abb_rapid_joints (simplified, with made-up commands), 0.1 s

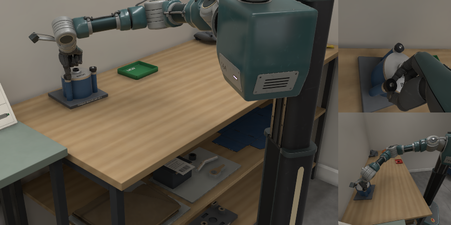R joints 47 71 -52 79 42 -93 103, 477 -590 117, 0 0 -100, -15 -99 0, 9, tips 12 31 124, 15 65 125, 7 45 63, -10 43 56, -22 42 51. Torso joints 743. Base. Camera 513 960 731, -23 -86 -45, -97 26 1
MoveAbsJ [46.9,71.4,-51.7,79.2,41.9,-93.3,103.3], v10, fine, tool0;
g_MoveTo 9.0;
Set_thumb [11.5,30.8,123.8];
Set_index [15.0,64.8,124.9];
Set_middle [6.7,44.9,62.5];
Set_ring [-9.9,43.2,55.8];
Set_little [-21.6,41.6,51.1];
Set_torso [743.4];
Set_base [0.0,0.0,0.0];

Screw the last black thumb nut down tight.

MoveAbsJ [47.0,71.4,-51.7,79.2,42.0,-93.4,103.3], v10, fine, tool0;
g_MoveTo 11.8;
Set_thumb [11.8,28.5,124.0];
Set_index [15.0,67.2,125.1];
Set_middle [6.7,44.4,62.8];
Set_ring [-10.3,42.7,55.9];
Set_little [-21.0,40.8,51.3];
Set_base [0.0,-0.1,0.0];
